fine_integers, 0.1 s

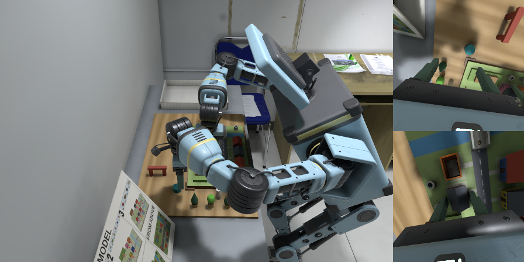R 464 -63 66, 0 -20 -98, -100 -1 0, 51. L 563 174 122, 0 0 -100, 0 -100 0, 89. Base. Camera 473 1008 952, 3 -80 -60, -100 -3 -1
46445,-6277,6630,21227,-21059,2156,5105,56271,17423,12238,-31409,-67,-23,8905,0,0,0

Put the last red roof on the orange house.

46448,-6278,6889,21227,-21065,2145,5605,56247,17435,12232,-31409,-67,-24,8905,-1,1,0
